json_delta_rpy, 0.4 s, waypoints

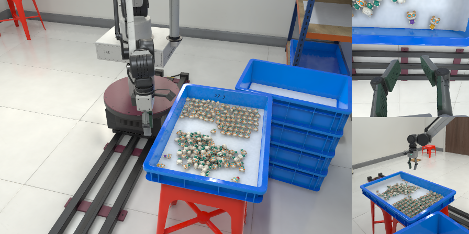R 725 308 590, 4 5 -100, 98 20 5, 38. Base. Camera 1601 645 1324, -78 -21 -59, -26 97 1

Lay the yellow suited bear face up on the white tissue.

{"arm": {"position": {"x": 56.7, "y": 66.1, "z": -34.3}, "rotation": {"roll": 3.9, "pitch": 3.4, "yaw": -12.3}}, "base": {"forward": 0.3, "left": 0.0, "turn_left": 0.0}}
